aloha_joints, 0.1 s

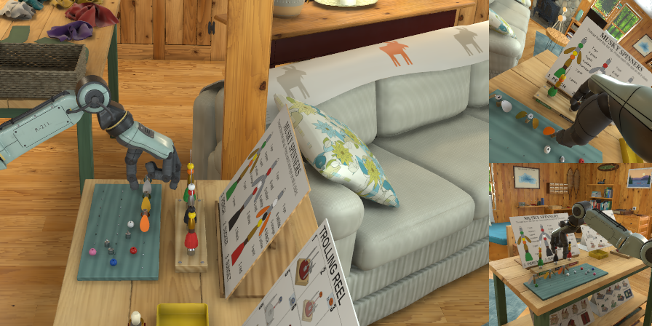R joints 6 21 96 -8 -80 14, 711 -79 1000, 3 2 -100, 93 -36 2, 45, tips 19 11 149, 20 99 150, 8 52 89, -13 48 79. Torso joints 755. Camera 200 -1578 1865, 39 80 -45, 91 -42 5
[0.113, 0.375, 1.669, -0.136, -1.388, 0.238, 0.39, 0.019, 0.011, 0.149, 0.020, 0.099, 0.150, 0.008, 0.052, 0.089, -0.013, 0.048, 0.079, 0.755]

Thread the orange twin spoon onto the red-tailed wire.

[0.130, 0.327, 1.704, -0.120, -1.389, 0.218, 0.28, 0.019, 0.021, 0.149, 0.020, 0.088, 0.150, 0.008, 0.052, 0.089, -0.013, 0.048, 0.079, 0.755]
